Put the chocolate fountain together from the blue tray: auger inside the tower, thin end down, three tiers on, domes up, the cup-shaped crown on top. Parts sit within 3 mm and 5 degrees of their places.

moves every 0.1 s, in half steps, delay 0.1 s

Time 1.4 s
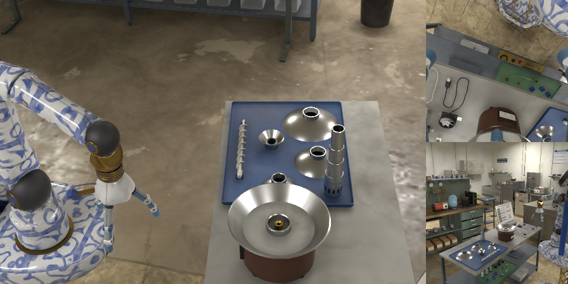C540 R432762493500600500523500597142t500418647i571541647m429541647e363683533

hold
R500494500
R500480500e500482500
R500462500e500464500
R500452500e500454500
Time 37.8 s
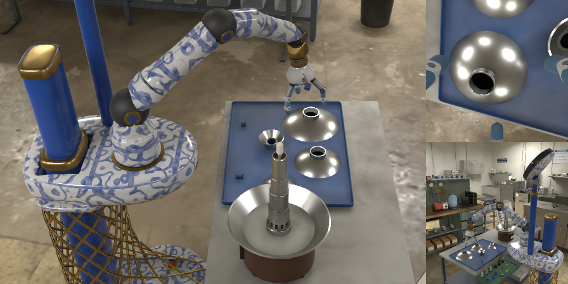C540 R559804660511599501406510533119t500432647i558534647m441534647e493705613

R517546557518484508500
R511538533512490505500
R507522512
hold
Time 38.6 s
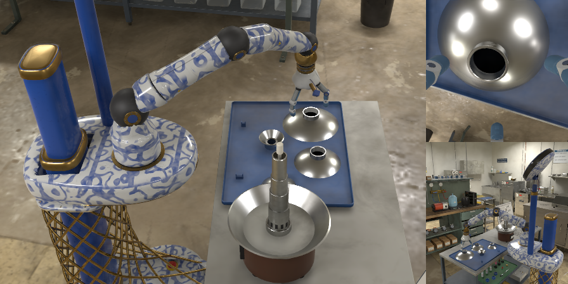C540 R562813671505599513403501525119t500432647i558534647m441534647e502720614

R491534496
R494538497
R495534498
R497526499
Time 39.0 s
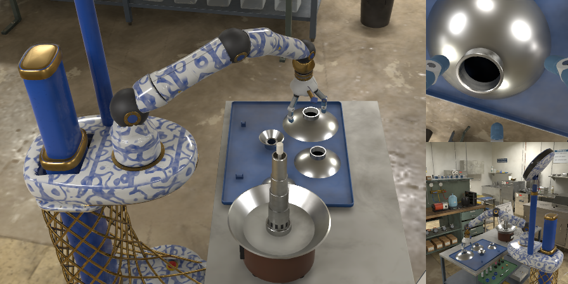C540 R560821670505599513403501525119t500432647i558534647m441534647e503722614

R499514498
hold
R500500500
Rt500504500i498499500m502499500
Rt500506500i496498500m504498500
Ri496498500
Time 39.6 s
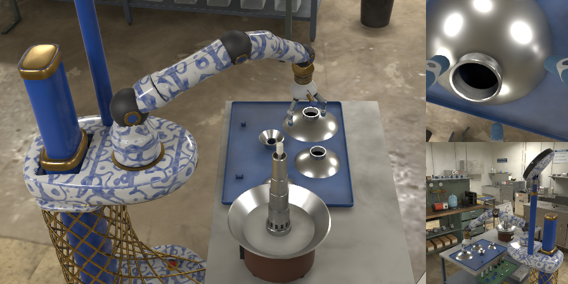C540 R560823670505599513403501525118t500433647i558534647m442534647e503723614

Ri496498500m504498500
Ri496498500m504498500
Rt500496500i496497500m504498500
Ri496497500m504498500
Rt500497500i496497500m504497500
Ri496498500m504497500
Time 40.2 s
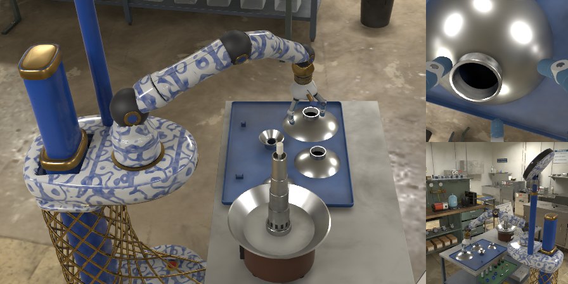C540 R560823670505599513403501525106t500435647i551529647m449530647e503723614

Ri496498500m504497500
Ri496498500m504498500
Ri496498500m504498500
Ri496498500m504498500
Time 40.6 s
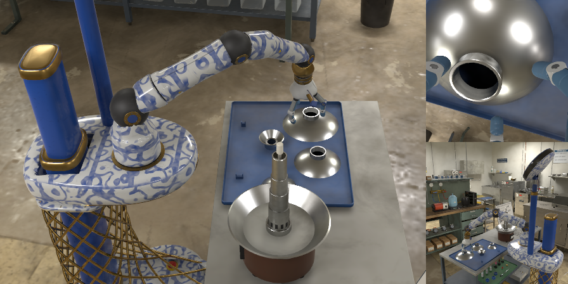C540 R560823670505599513403501525098t500434647i546526647m454526647e503723614

Ri496498500m504498500
Ri496497500m504498500
Ri496497500m504497500
Ri496498500m504497500
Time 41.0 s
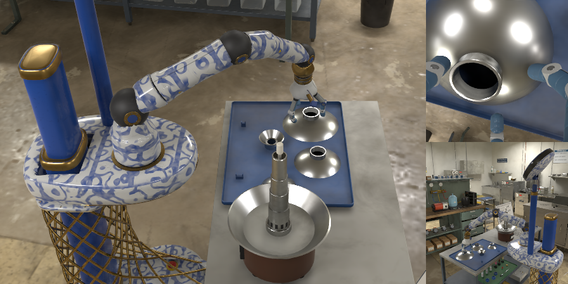C540 R560823670505599513403501525091t500434647i541523647m459524647e503723614

Ri496498500m504497500
Ri496498500m505498500
Ri496498500m505498500
Ri496498500m505498500
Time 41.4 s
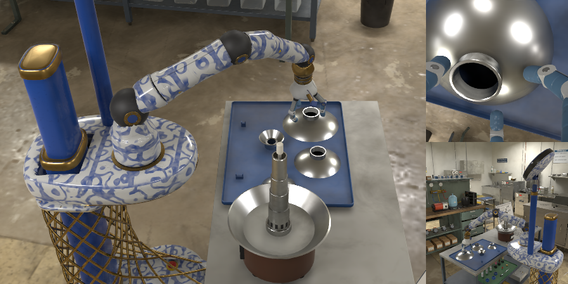C540 R560823670505599513403501525084t500434647i537521647m464521647e503723614

Ri496497500m504497500
Ri496497500m505497500
Ri495497500m505497500
Ri495498500m505497500
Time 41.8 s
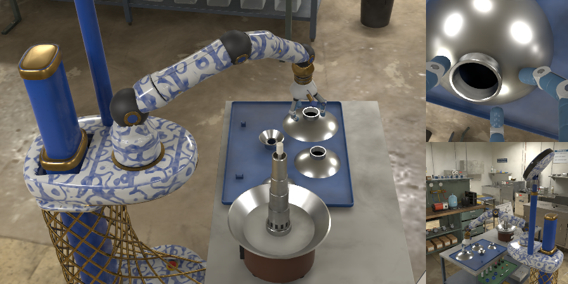C540 R560823670505599513403501525075t500434647i531518647m470517647e503723614

Ri495498500m505497500
Ri495498500m505497500
Ri496497500m505497500
Ri496497500m505497500
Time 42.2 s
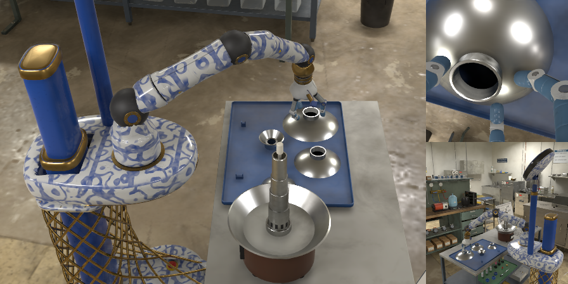C540 R560823670505599513403501525067t500434647i526515647m475514647e503723614

Ri496497500m505497500
Ri495497500m505497500
Ri495498500m505497500
Ri495497500m505497500
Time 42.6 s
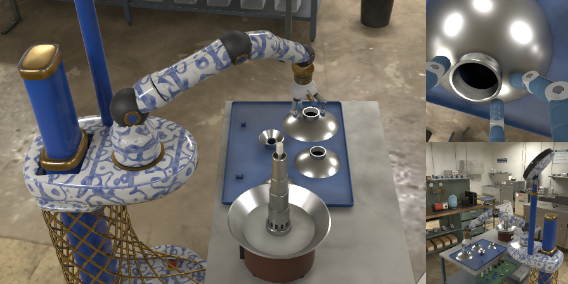C540 R560823670505599513403501525059t500434647i521512647m481511647e503723614

Ri495497500m505497500
Ri495497500m505497500
Ri495497500m505497500
Ri495497500m505497500
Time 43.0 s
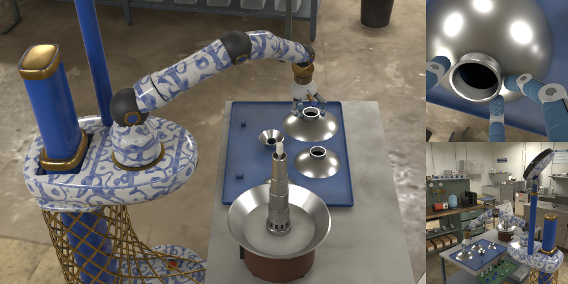C540 R560823670505599513403501525050t500434647i515509647m487508647e503723614

Ri495497500m505497500
Ri495497500m501499499
Ri495497500
Rt500510500i496498497m506496497
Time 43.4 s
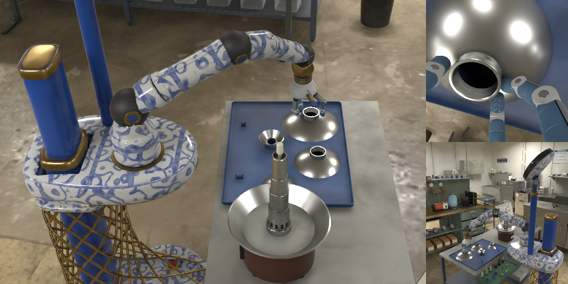C540 R560823670505599513403501525044t500434647i510506648m490506647e503723614

Rt500514500i493495495m510494495
Rt500515500i490494493m513492493
Ri490493493
Rm508491494
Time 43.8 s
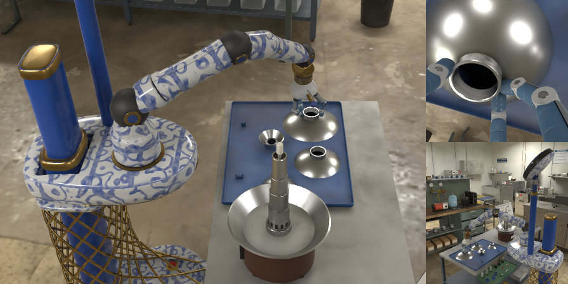C540 R560823670505599513403501525037t500439646i508506646m494506646e503723614

Rm507491495
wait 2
R499500498514500497500
R498502496528500494500
R498502492535500490500
R498502492536498492500i492493495
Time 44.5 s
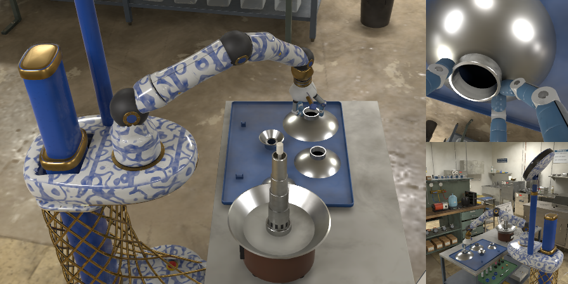C540 R560823670507597523403501525036t500439646i508506646m494506646e504721609

R498502492536498492500
R497504495536500492500i494493496
R497504495538500491500
R497504495536500492500
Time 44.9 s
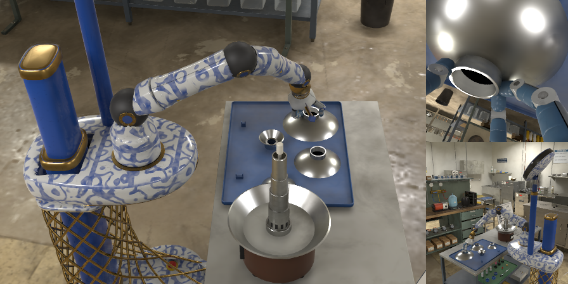C540 R560824670513588546403502524036t500439646i506506645m494506646e506721593

R498506496539500492500
R498504496535500493500i496493497m508491494
R499502498516500496500
R501498502496502502500
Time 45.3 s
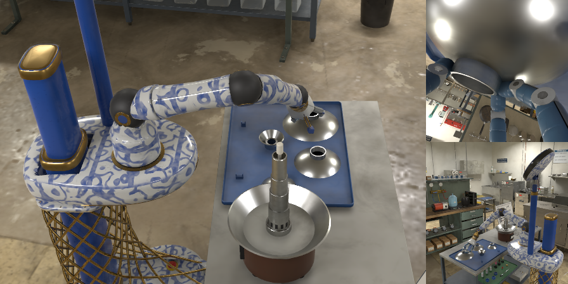C540 R560824669518573566403502524036t500438646i506506645m494505646e508732574

R501490502485502506500i498493498
R501480502482500505500
R501464502489500501500
R501452502e485454515
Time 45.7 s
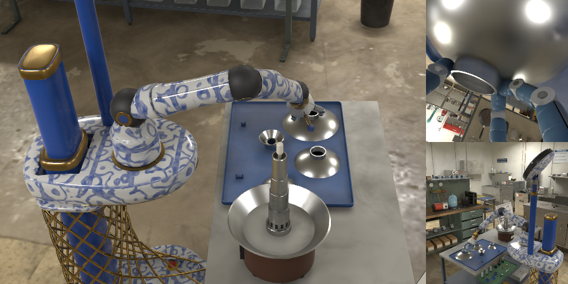C540 R560822669516577561403501525036t500438646i507505645m494505646e507727579

R500438500
R499436498m506490494
R501456497
R500482500
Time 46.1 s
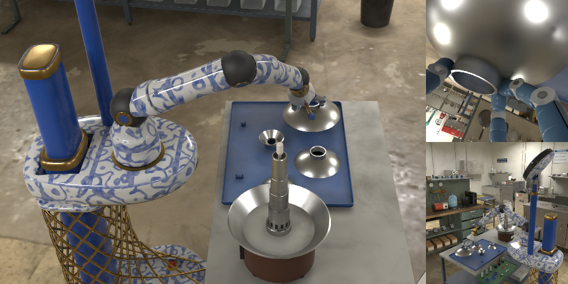C540 R560811670517578560403502525036t500438646i507505645m494505646e504718580

hold
hold
R497488486500506500500t500514500i495493497m507489493
R494474472500512500500t500515500i494492496m508488492
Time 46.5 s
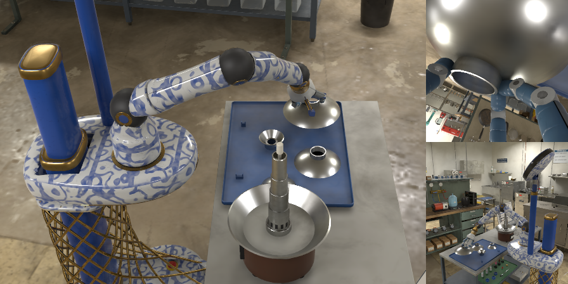C540 R560809670516578560403501525036t500438646i507505645m494505646e503717580

R490458456500520500500
R487450443500528500500
R486440432500532500500i495492496
R483436427500534500500
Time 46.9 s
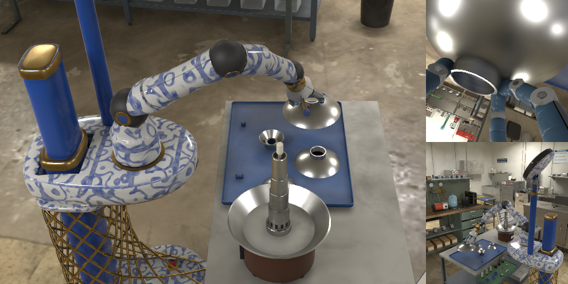C540 R558800659526578556409501541036t500438646i507505645m494505646e493702575

R483434427500534500500
R483436427500536500500
R483434427500536500500
R483434427498534501500
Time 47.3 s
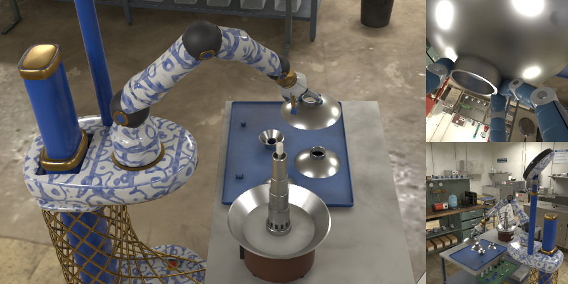C540 R555789646538578549420501560036t500438646i507505645m494505646e481690574

R483434427499534503500
R485434426501536502500
R485434426500536500500
R483434427500536500500
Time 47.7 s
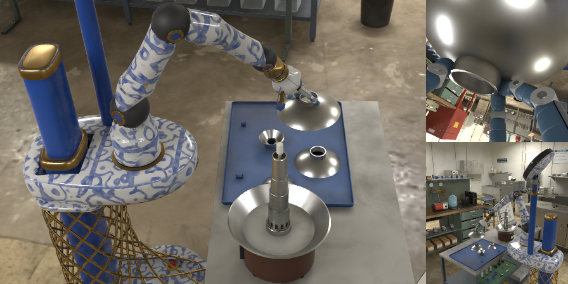C540 R552775630549578538438500579036t500438646i507505645m494505646e463678575

R483434427500536500500
R483434427500536500500t501515500m507488493
R486434428498534501500
R486434428498534501500
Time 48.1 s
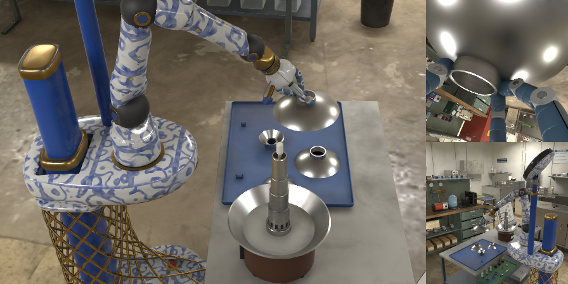C540 R549762614557578524461500592036t500438646i507505645m494505646e445671582

R483434427500536500500
R483434427500536500500e449498562
R484432429500534500500e459502550
R486432428500534500500e469504544
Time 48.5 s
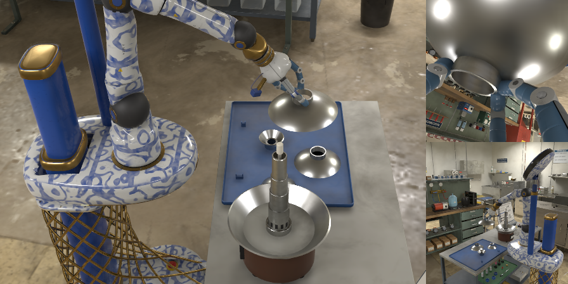C540 R546749599561579509486500599036t500438646i507505645m494505646e433669596

R485434426498536501500e479504541
R486432428498536501500e486506537
R485432426498536501500e494506531
R484432424500536500500e500506525
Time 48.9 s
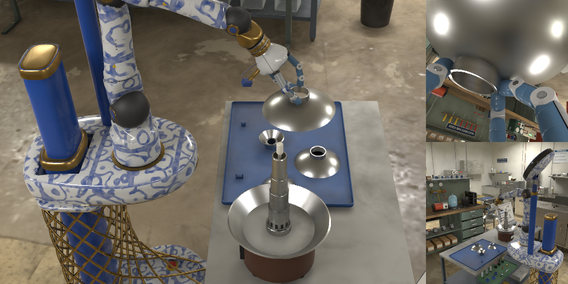C540 R543735583561579494511499599036t500438646i507505645m494505646e427670605

R484432424500536500500e508504519
R487434425498536501500
R488436427498536501500
R485442426498538501500
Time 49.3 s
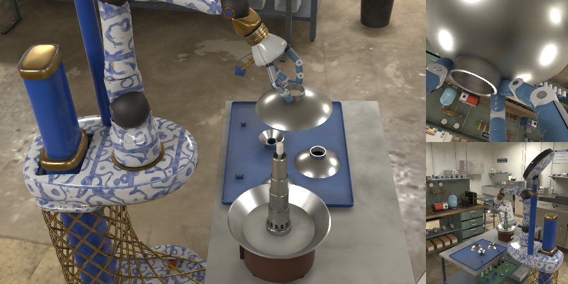C540 R540722568557579479536499593036t500438646i507505645m494505646e428671609

R485460426498536501500
R487480425498536501500e525498487
R488504427500536500500e524498485
R486518428500536500500e523498479
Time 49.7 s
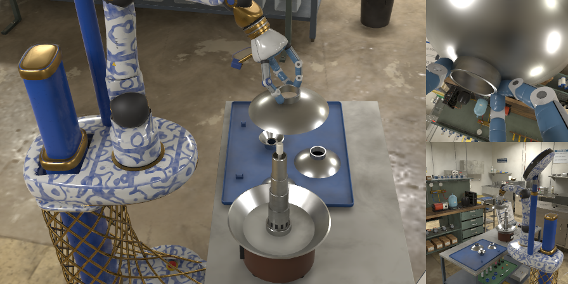C540 R537714552549580465559500581036t500438646i507505645m494504646e432670606

R485528426498536501500
R486534428498536501500
R487544434500532500500
R488552445500526500500
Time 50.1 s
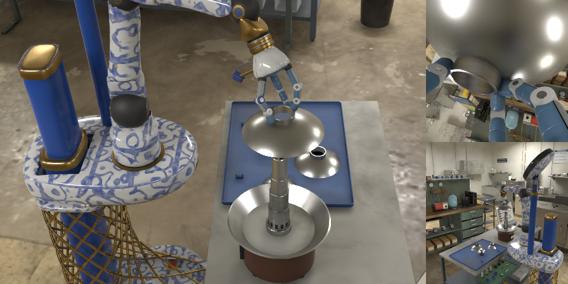C540 R534720536537580453578500562036t500438646i507505645m494504646e437670599

R493556465498518501500
R499560485
R503564501
R500564504500500500500
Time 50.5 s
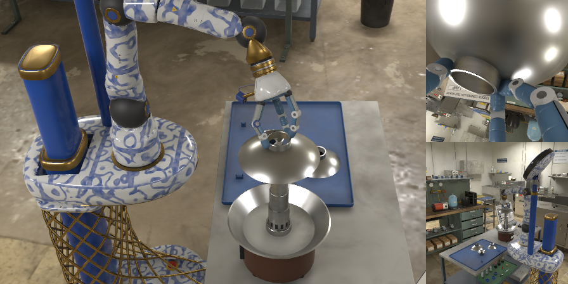C540 R532732527531580448586500551036t500438646i507505645m494504646e435670581

R499564503
R498562501
R499556503
R499542503
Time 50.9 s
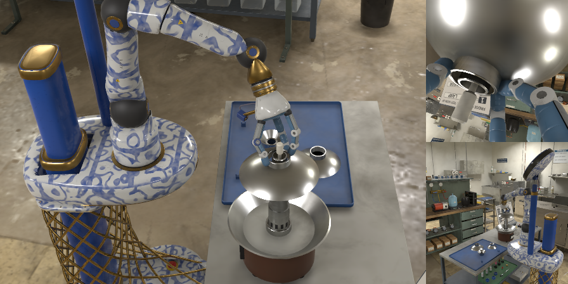C540 R532745527531580448586500551036t500438646i507505645m494504646e437671575

R501524502
R500508500
hold
hold
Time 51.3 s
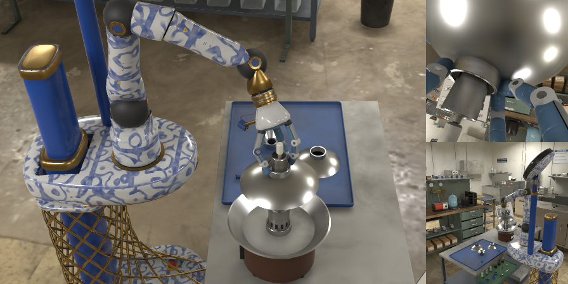C540 R533752528531580448586500551036t500438646i507505645m494504646e438672572

R500508500
R500520500499500503500
R500530500
R501534502
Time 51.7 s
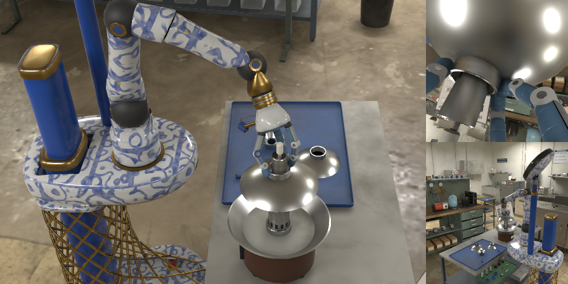C540 R533754527530580448586500551036t500438646i507505645m494504646e439672570

R501534502
R498532501e510508476
R498532501e510508476
R498526501e509508484
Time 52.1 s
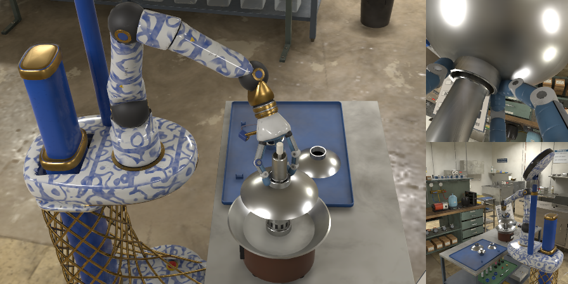C540 R533761527530580448586501551036t500438646i507505645m494504646e442674566

R501514502e505504493
Re502502499
hold
R498498501
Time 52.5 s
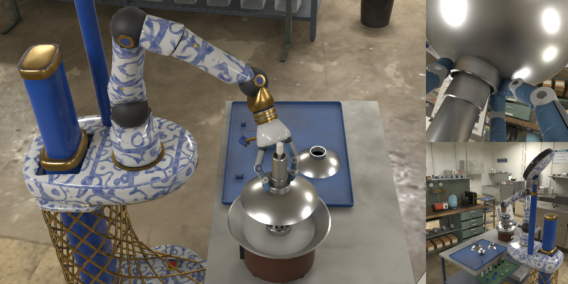C540 R533765527530580448586501551036t500438646i507505645m494504646e443675563

hold
R500502500
R502506499
R500508500
R498508501501500502500
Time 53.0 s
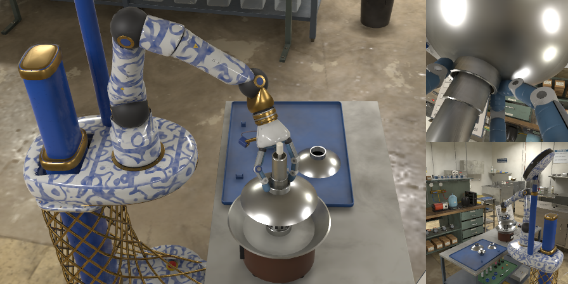C540 R533766527530580448586501551036t500438646i507505645m494504646e443675563

R498508501
R500508500
R500508500
R500506500
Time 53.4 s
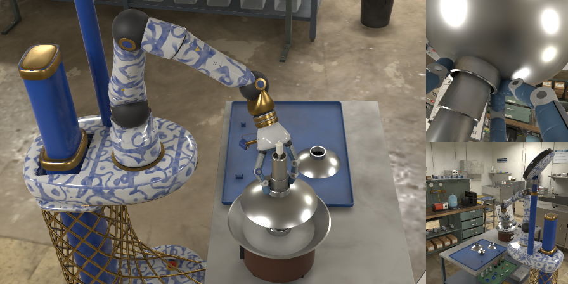C540 R533768527530581449586501551036t500438646i507505645m494504646e444676562

R500504500
hold
hold
hold
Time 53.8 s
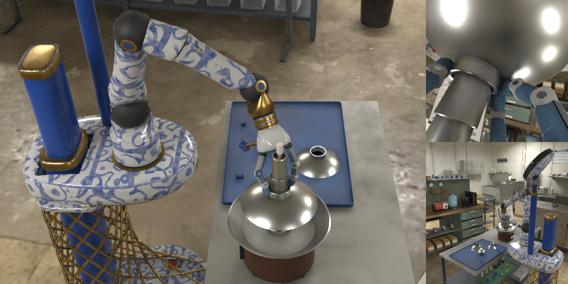C540 R533769527530581449586501551036t500438646i507505645m494504646e445676561

R499510503
R499522503
R500532500
R500536500
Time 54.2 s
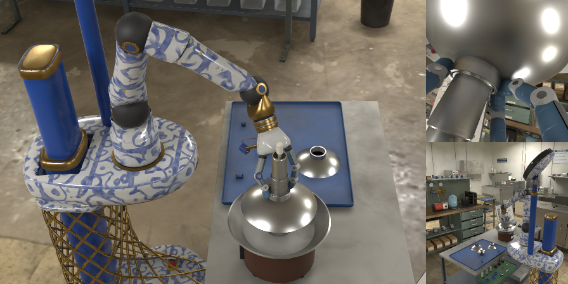C540 R533772527530580449586501551036t500438646i507505645m494504646e446677560

R498534501
R499528503
R498520501
R498514501t501512500i497495497m505491495
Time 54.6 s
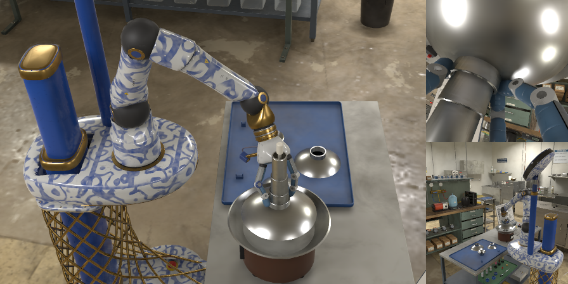C540 R533779527530580449586501551036t500438646i507505645m494504646e449679557

Rt500504500i499498499m502497498
R500498500t500499500i501500500m499500500
R500494500t500499500i501501500m499501500
R500492500t500499500i502501500m498501500
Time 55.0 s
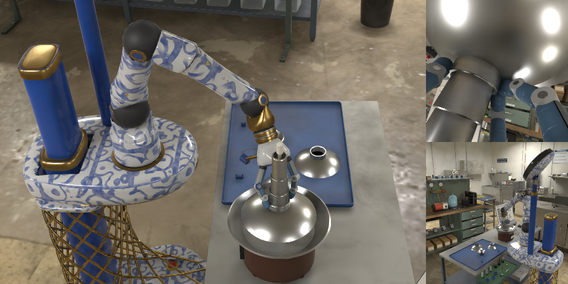C540 R533780527530580449586501551038t500436646i507505645m493505646e450680556

R500488500t500498500i502501500
R500486500t500496500i507503500m494503500
R500486500t500492500i517509501m484508500
R500486500t500489500i526514501m475513500
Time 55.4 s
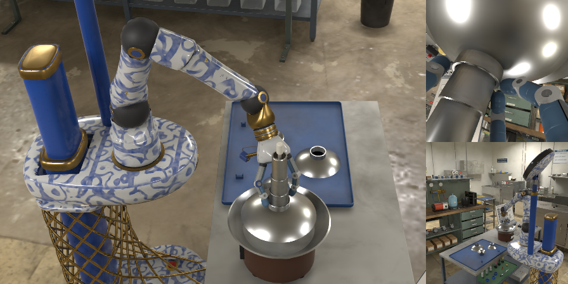C540 R533778527530580448586501551047t500433646i512508645m489508646e449679557

R500490500t500487500i531517501m469517500
Ri531517500m468518500
Ri525514500m473515500
hold
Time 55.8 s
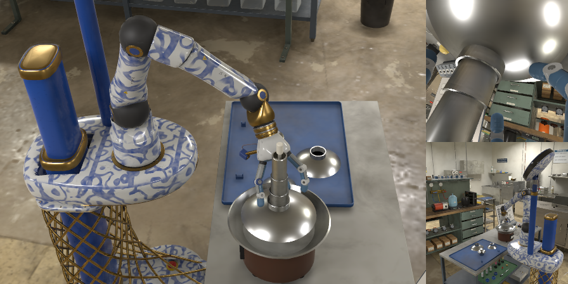C540 R533776527530580449586501551111t500418646i548527647m454527647e448678558

Ri508505499
hold
R497494504i501501500m499501500
R491480514
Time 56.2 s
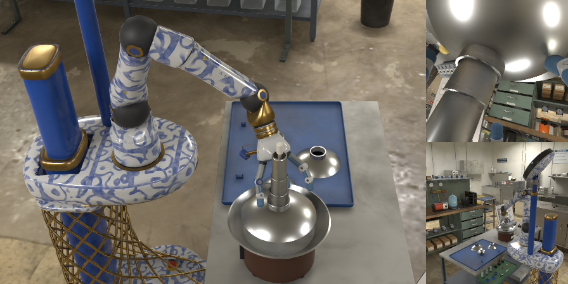C540 R533776527530580449586501551128t500418646i559534646m442533647e448678558

R482466530e473478538
R469456556t500501501e460468569
R462456577500498500500t500510501i496498500m504498500e456464599
R468464592502496504500t500515500
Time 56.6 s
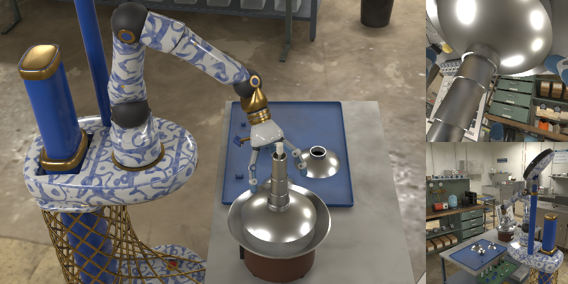C540 R528769536530580448586501551128t500419647i559534647m442534647e443674567

R487484598506490506500t500514500i496498500m504498500
R517516595507482510500t500511499i497498500m503498500
R539542588509478513500t500499500i497498500m503498500
R550554584512476514500i499499500m501499500
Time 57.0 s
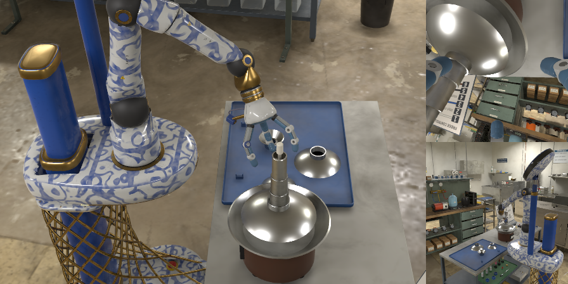C540 R527768556531583453581503559109t500437647i554531647m447531647e439670581

R554556587512476514500t500501500
R552556588512474514500t500503500i499499500m501499500e594550438
R553556585509474513500t500507500i493496500m507496500e595556453
R552556583511474512500t500502500i499500500m501500500
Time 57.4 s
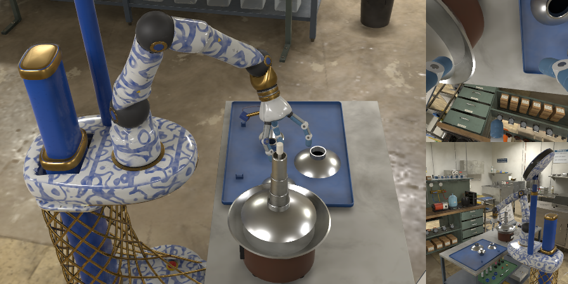C540 R538780574529589466569506573107t500436647i552530647m448530647e457679564

R552554583511476512500t500502500i502501500m498501500
R553554585511474512500
R553554585511474512500
R552556583510474510500e580572509
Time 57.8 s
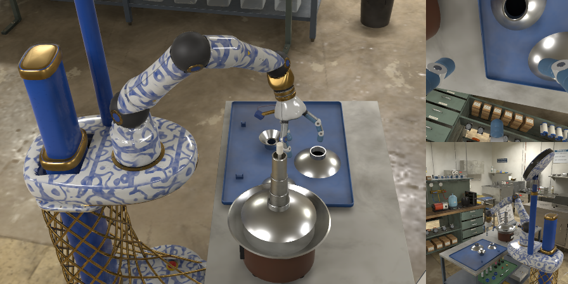C540 R549792592524594477554507584105t500439647i552530647m448530647e477692560

R554554582510476510500
R555554584511476512500
R555554584511476512500
R550552580512476509500
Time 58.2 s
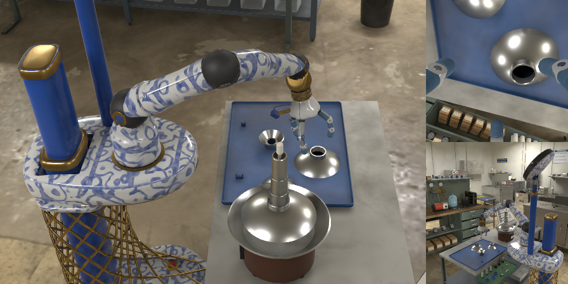C540 R560804611518598487538505592105t500439647i553530647m448530647e494708565

R542546566510478506500
R531540545506486503500e531554524
R519530526504492503500
R509514509
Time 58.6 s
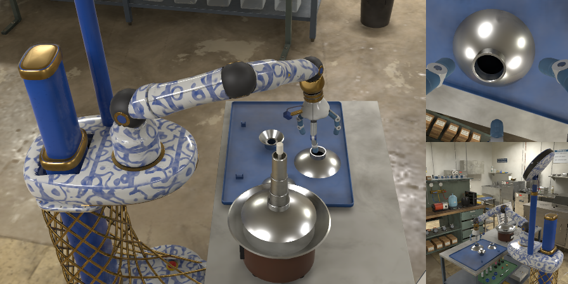C540 R567814623513599494526502597105t500439647i553530647m448530647e504722573

R503502501
R500498500501500497500
R500498500
hold
